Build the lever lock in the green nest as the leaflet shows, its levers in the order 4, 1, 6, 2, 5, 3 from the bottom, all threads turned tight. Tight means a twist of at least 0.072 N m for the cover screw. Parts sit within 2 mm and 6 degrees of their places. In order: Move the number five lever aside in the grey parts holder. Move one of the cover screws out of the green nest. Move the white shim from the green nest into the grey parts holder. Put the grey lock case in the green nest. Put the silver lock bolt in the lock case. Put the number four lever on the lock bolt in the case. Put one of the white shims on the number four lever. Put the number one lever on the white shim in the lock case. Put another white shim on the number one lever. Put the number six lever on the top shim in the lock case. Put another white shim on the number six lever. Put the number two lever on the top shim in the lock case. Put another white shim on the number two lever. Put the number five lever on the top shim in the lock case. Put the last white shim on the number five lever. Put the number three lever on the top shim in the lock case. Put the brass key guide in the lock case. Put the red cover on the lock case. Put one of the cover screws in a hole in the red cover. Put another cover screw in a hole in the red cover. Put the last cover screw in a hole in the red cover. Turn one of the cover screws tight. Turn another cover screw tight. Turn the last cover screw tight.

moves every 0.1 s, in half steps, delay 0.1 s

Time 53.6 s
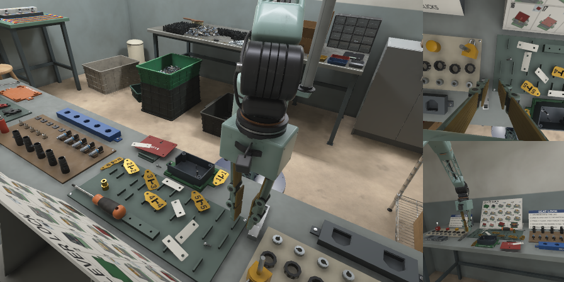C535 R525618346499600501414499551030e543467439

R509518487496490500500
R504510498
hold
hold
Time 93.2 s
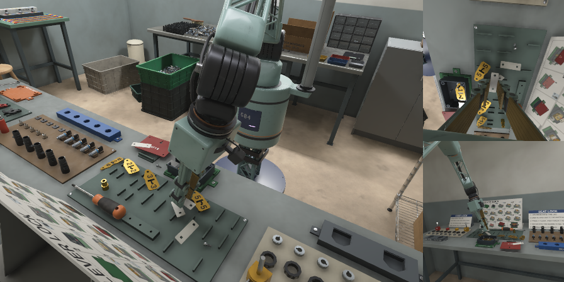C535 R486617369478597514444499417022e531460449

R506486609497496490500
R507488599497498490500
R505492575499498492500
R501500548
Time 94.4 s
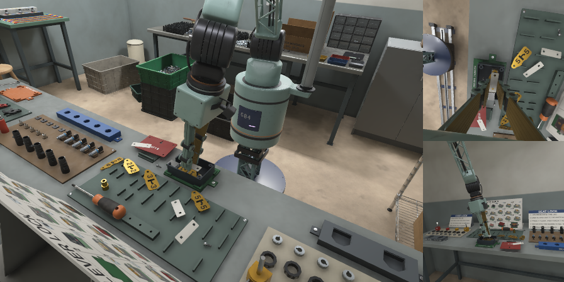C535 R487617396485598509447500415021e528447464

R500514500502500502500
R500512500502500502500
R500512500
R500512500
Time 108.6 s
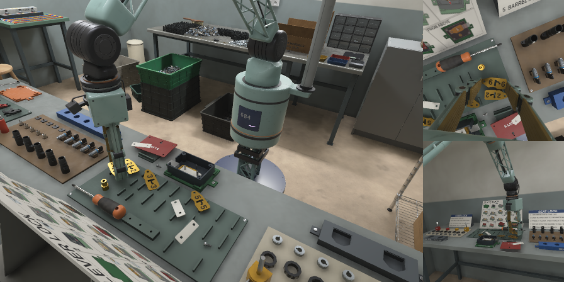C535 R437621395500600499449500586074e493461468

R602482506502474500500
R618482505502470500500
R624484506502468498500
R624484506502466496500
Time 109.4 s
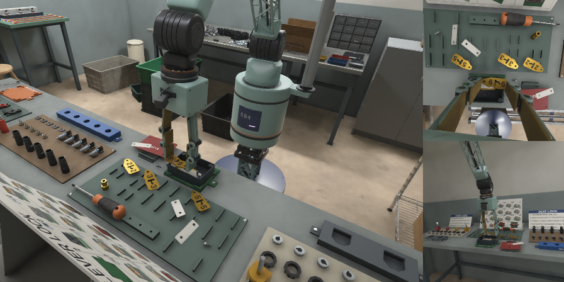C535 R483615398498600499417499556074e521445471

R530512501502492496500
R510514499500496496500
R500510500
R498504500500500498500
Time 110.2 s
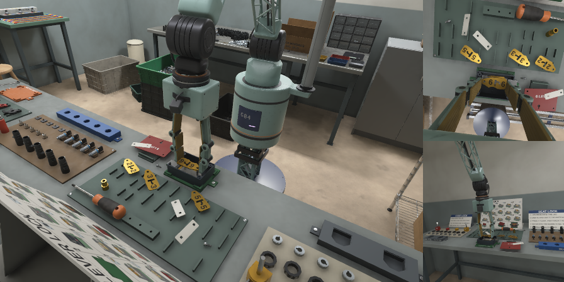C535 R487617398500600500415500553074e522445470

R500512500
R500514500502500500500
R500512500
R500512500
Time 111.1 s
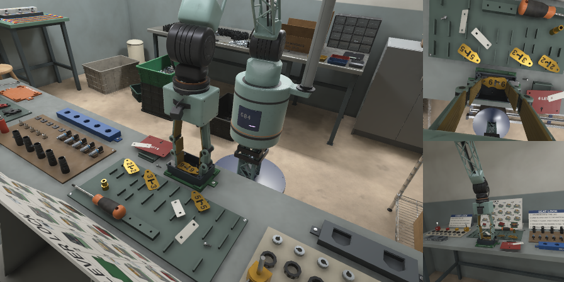C535 R487621398500600501415499553074e521448467

R500500500500500500504
hold
hold
hold
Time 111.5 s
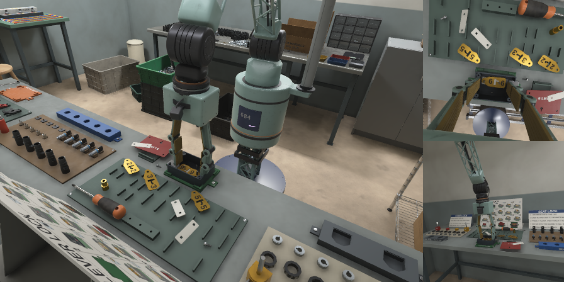C535 R487621398500600501415499553078e521448467

hold
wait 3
R498486502500502500500
R491472507500506500460
R466472523500520500460
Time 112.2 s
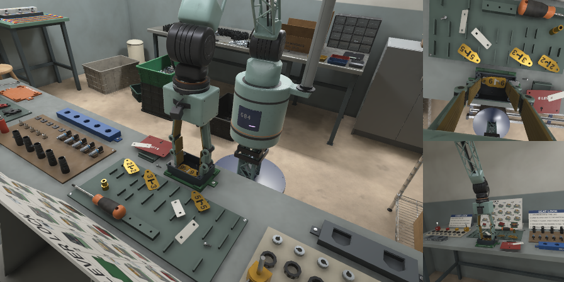C535 R487619398500600501416499554078e521446469

R436486538502538500460
R412496554502552498462
R402498561502560500500
R395498564502562502500
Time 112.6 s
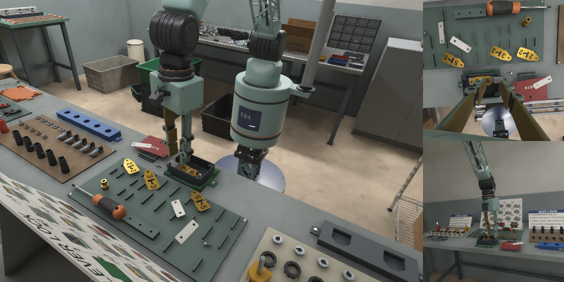C535 R475616405501600502431499573036e515445474

R395500564502562502500
R395500564504562502500
R398500562504562502500
R404500559504556504500
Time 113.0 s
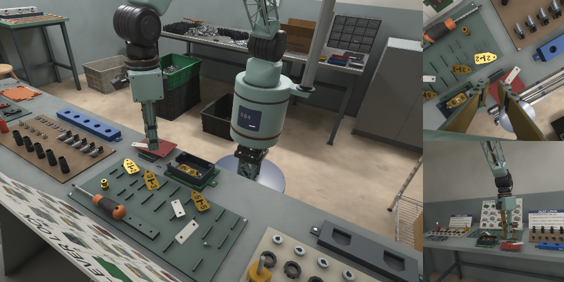C535 R450616421502600502477499597027e498446483

R415500552504548504500
R442506535504534504500
R466512521504522504500
R485516509
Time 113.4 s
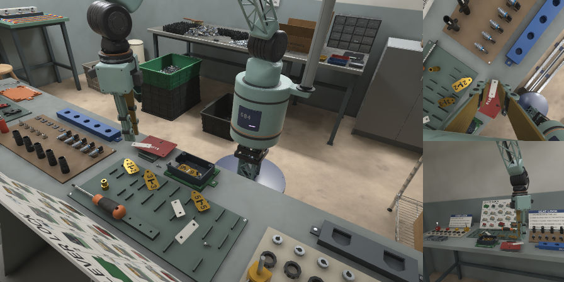C535 R434616431503600503509497600027e490449487

R494518503502502504500
R500512500
hold
R500500500
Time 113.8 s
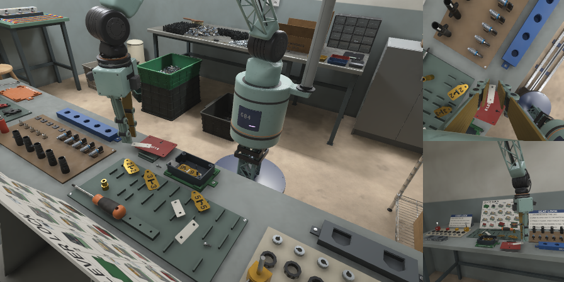C535 R433619431501600503512497599027e490450486

hold
hold
hold
R500510500498502500500
R500518500496502500500
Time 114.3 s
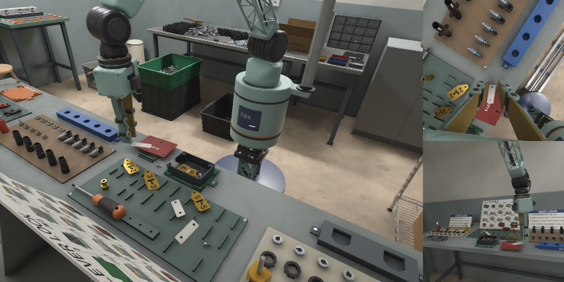C535 R433619431501600503512497599027e489450486

R498522500
R500518500
R500514500
R500512500
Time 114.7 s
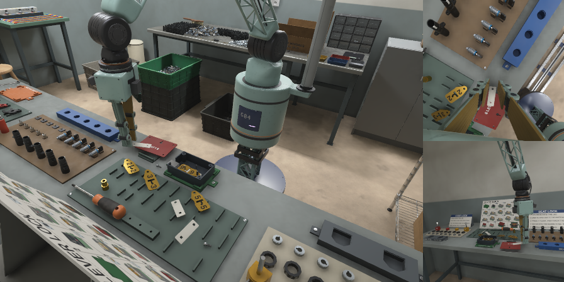C535 R433624431501600502513498599027e488452485

R500508500
hold
hold
R500500500498500500490
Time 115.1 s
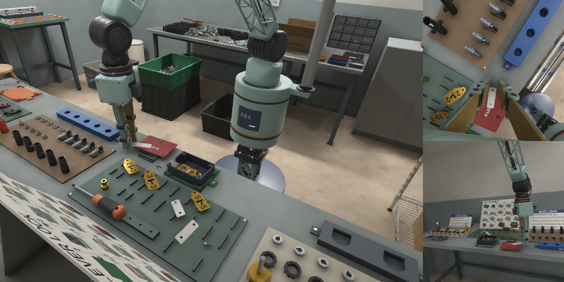C535 R433625431501600502513498599027e487452485

R500500500
hold
hold
hold
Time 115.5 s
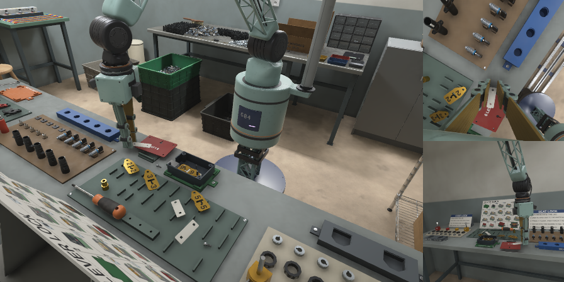C535 R433625431501600501513499599021e487452485

R500500500500500500495
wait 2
R500484498
R503472492
R511468473500506500500
R521478448502510500500
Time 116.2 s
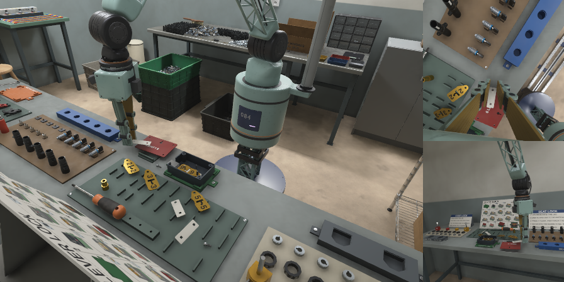C535 R433621430501600500513499599021e488450486

R532488419502516500500
R542498398500520500500
R545502388498524500500
R545502386496524502500
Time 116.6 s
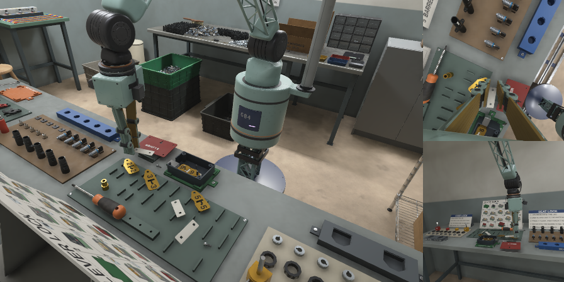C535 R442619409501600502529497596021e495454474

R545502386496524502500
R545502388496524502500
R540502397496522500500
R537502411494520499500
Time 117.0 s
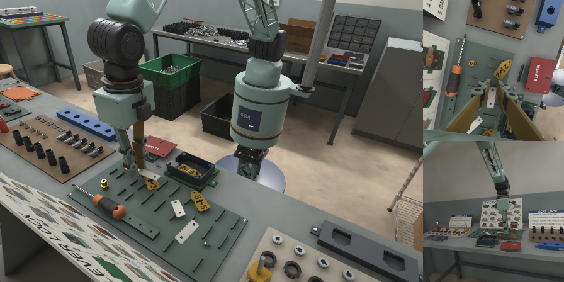C535 R451619385500600503546498589021e501462461

R524508436494514499500
R516512463496508500500
R506518484496504500500
R500518496
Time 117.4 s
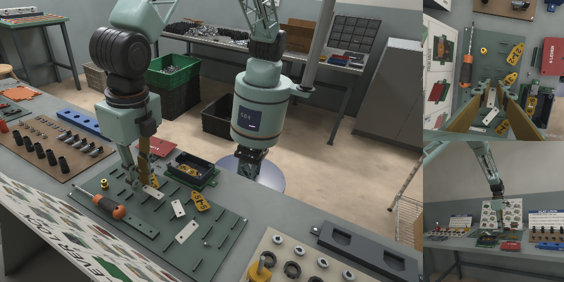C535 R456621376500600501552499585021e503466456

hold
hold
R500500500
hold
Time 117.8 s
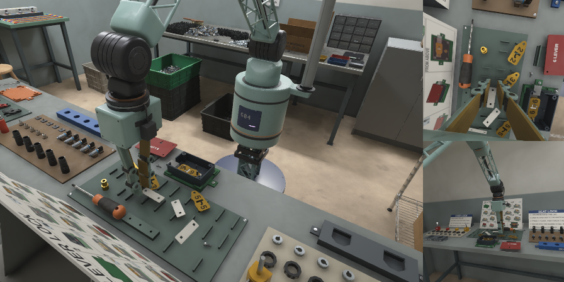C535 R455623376500600500552500585021e503466456

hold
hold
R500504500
R500510500500498498500
R500512500
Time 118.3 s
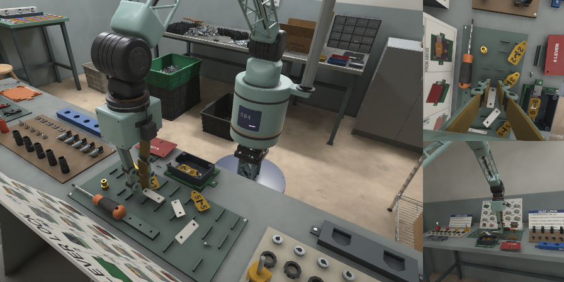C535 R455623375500600500552500585021e502467455

R498510502
R498504502500500498500
R500502500
hold
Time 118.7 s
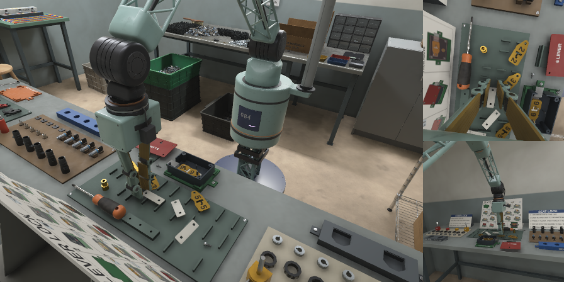C535 R455625376502600500551499586021e501468455

hold
R500500500500500502510
R500500500500500500506
hold
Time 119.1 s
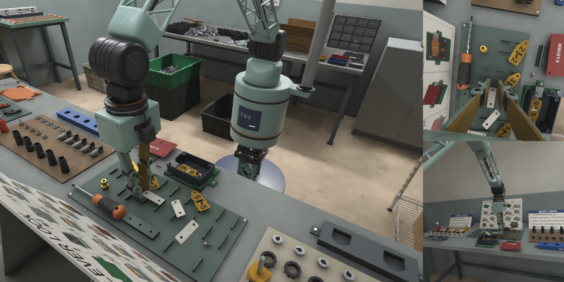C535 R455625376501600500551499586028e502468455

hold
hold
hold
hold
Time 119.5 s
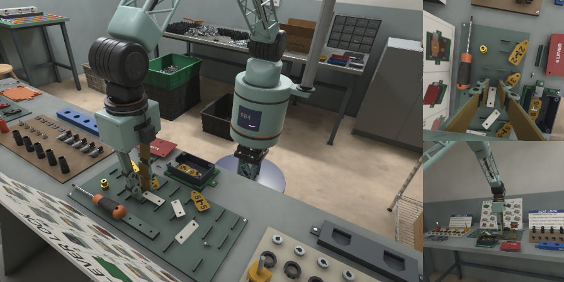C535 R455625376502600501551499586027e501468455

hold
hold
R502488500
R506476497
R524470484500500502500
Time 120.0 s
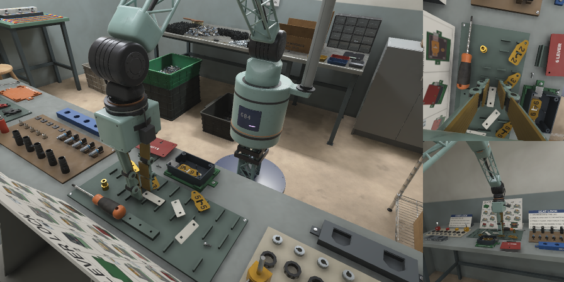C535 R455625376502600501551498586027e502467455

R541476474
R547482472500502502500
R538490478500502502500
R523502486
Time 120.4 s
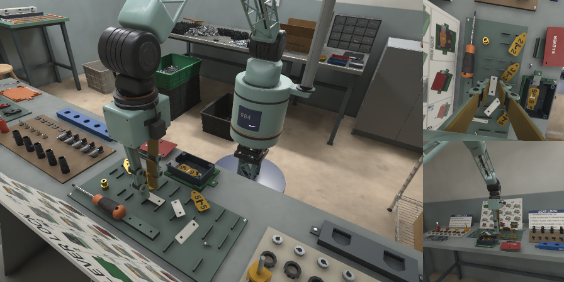C535 R463619371501600500552500585027e507464455

R509510493
hold
R500502500
hold
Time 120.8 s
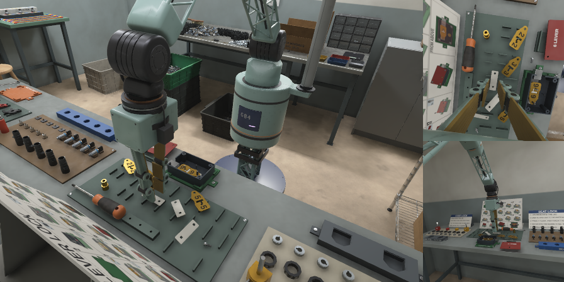C535 R466620369500600500552500585027e509465453

hold
hold
R500512500498500500500
R500524500
R500528500
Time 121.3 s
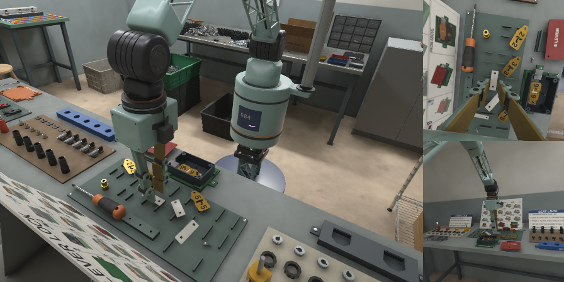C535 R466621369500600500552500585027e509465453

R500522500
R500512500
R500506500
hold
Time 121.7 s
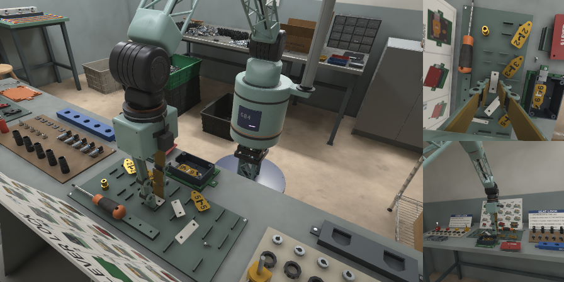C535 R466625369500600500552500585027e508467452

R500500500500500500490
hold
hold
hold
hold
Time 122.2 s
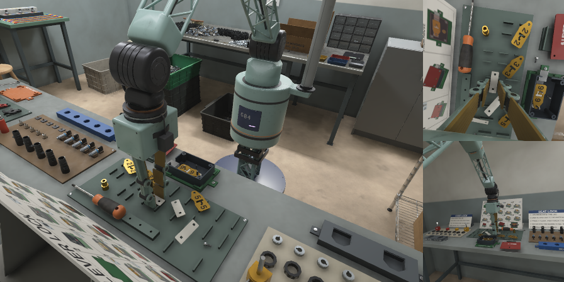C535 R466626369500600499552500585027e508467452

hold
hold
R500500500500500500495
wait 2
R502486502
R502472502500494500500
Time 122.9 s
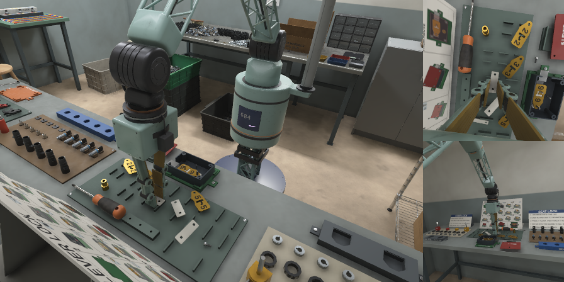C535 R466625369500600499552500585021e508467452

R505470509500476500500
R509482513500456500500
R514490519500440500500
R516492522500430500500
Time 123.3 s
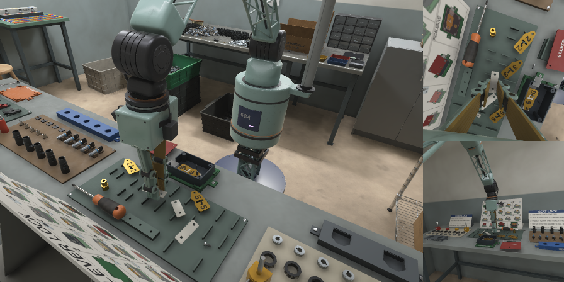C535 R468620372500600499525501597021e510462455

R516494522502426500500
R516492522502426500500
R518494524502426500500
R518496524500426500500
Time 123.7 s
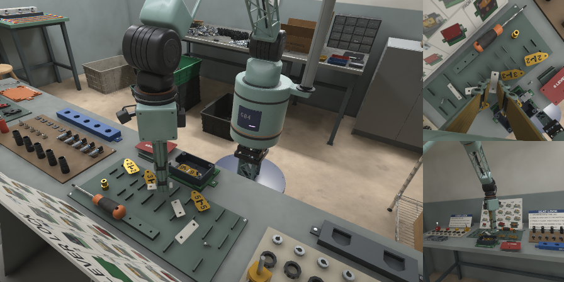C535 R471619376500600499476501597021e512459458

R516494524500424500500
R516494524502426500500
R518494524502426500500
R516496522502426500500
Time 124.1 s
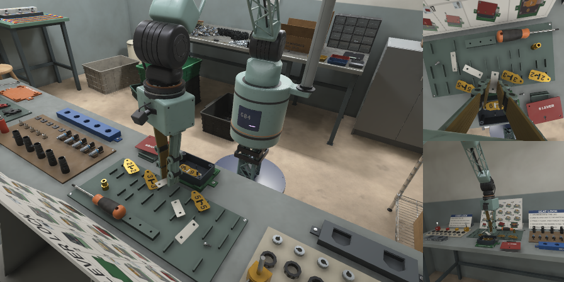C535 R474618382500600499428501569021e514455461

R516494524502424500500
R516494522502424500500
R518494524502426500500
R518494524502426500500
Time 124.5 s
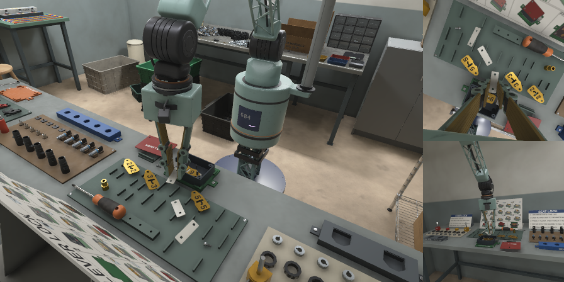C535 R478617387499600499401500512021e517451465

R518494522502424498500
R516494522500424498500
R516496522500426500500
R518494524500426500500
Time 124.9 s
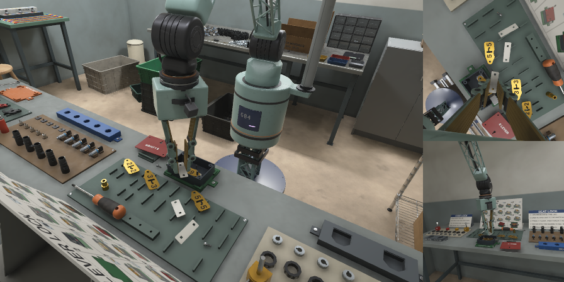C535 R482615392500600499410499457021e519448468

R516494522502428500500
R514496521502434500500
R511500515502450500500
R507504511502466500500
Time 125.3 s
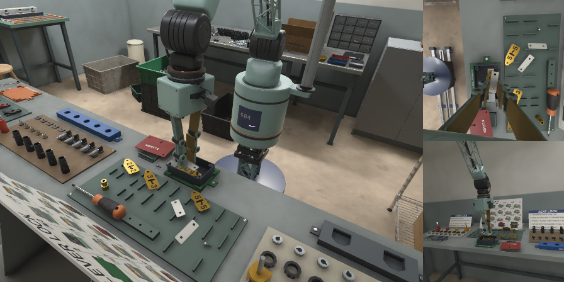C535 R485615396499600499440499420021e521445471

R504512504502482498500
R502516502
R500512500500498500500
hold
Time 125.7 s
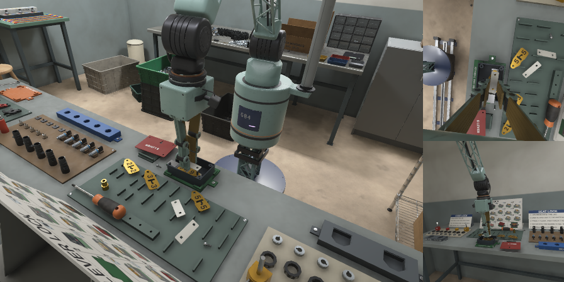C535 R485617397500600500447500415021e520446469

hold
R500506500
R500514500
R500518500
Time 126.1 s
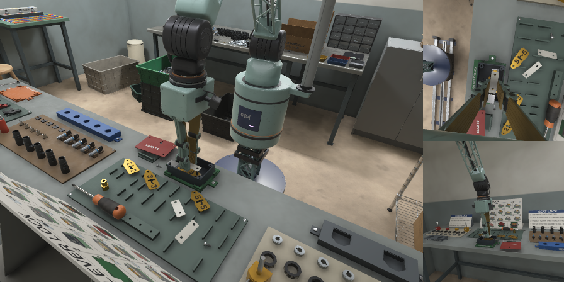C535 R485618397500600500447500415021e520447469

R500514500
R500512500
R500510500
R500508500
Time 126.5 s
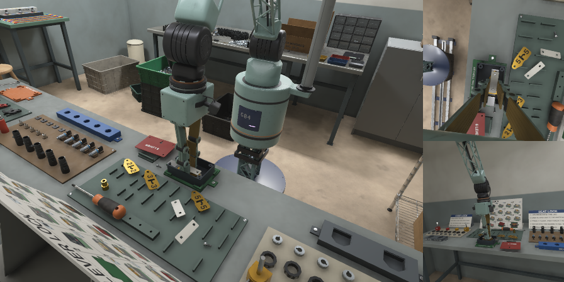C535 R485621397500600500447500415021e520448467

hold
hold
R500500500
hold
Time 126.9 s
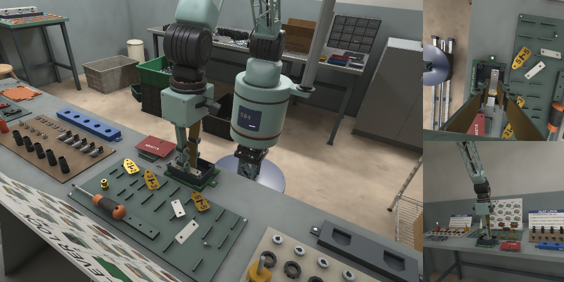C535 R485621397500600500447500415021e520448467

hold
hold
R500500500
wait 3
R500500500500500500510
R500500500500500500504
hold
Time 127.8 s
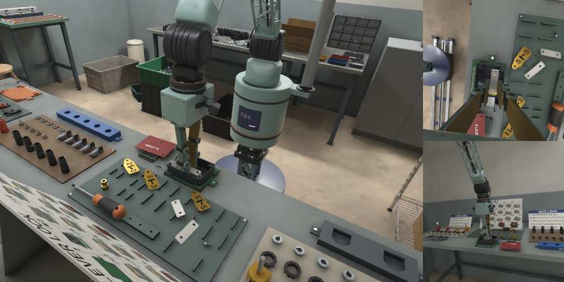C535 R485621397500600500447500415021e520448467

hold
hold
hold
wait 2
R498488500
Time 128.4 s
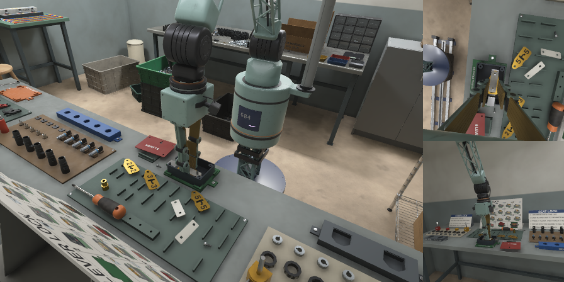C535 R485621397500600500447500415025e520448467

R494474501502496500500
R474472503502482500500
R449482503500466500540
R427492507500450500540
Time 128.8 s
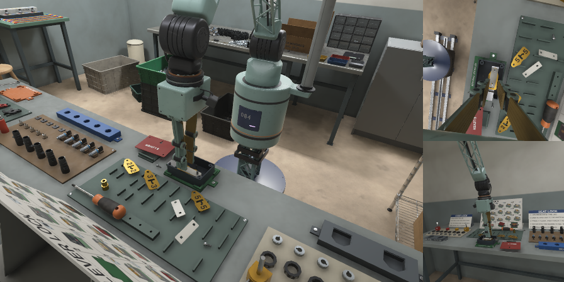C535 R480616397499600500459500409025e518447470

R415496510500440500540
R411500510500438500540
R410502511500436502535
R409502509500436502500
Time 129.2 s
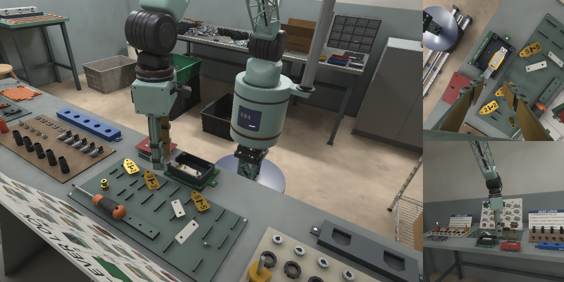C535 R461616400500600500504500400074e507450472

R409500509500436502500
R417500508500440502500
R431502509500450504500
R449508505500464504500
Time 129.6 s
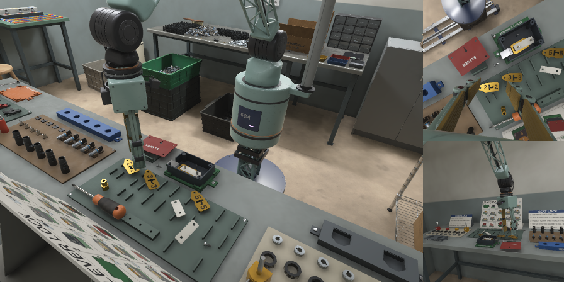C535 R443616401501600500546500411080e497455472

R470512503500478504500
R486516503500490504500
R494518501
R500512500500500502500
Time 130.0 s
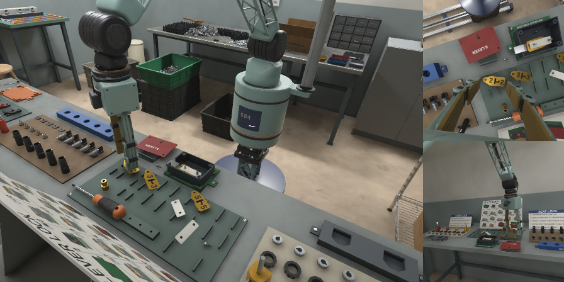C535 R439619402500600500556500417080e494457472

hold
hold
hold
hold
R500512500
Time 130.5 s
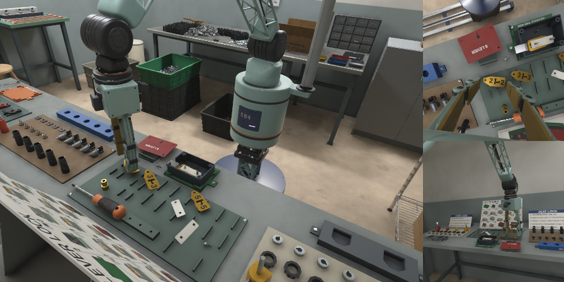C535 R439620402499600500555500417080e494457471

R500526498500498498500
R500530498
R500522500500500500500
hold
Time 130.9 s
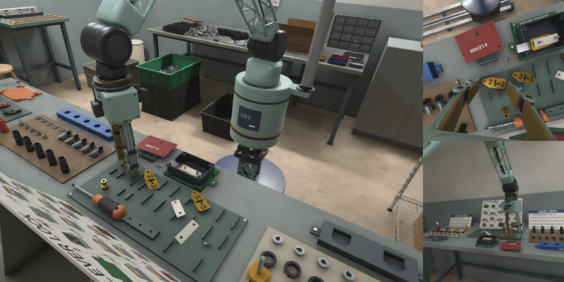C535 R439625402500600500556500417080e493460469

R500504500
hold
R500500500500500500490
hold
hold
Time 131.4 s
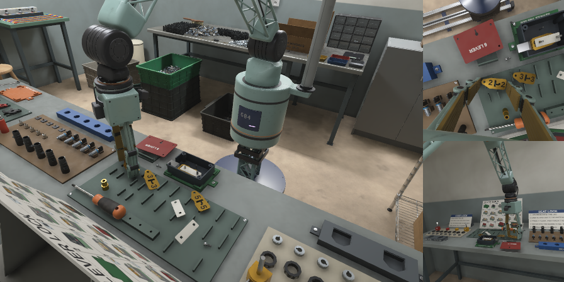C535 R439625402500600500556500417080e493460469

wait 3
R500500500500500500495
hold
hold
R500484500500502500500
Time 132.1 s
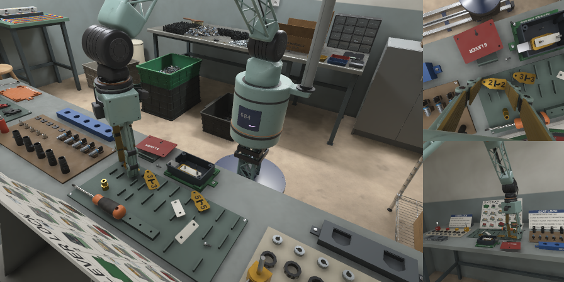C535 R439625402500600500556500417074e493460469

R502470498500506500500
R512466499500518500500
R522474498500534500500
R532482497500552500500
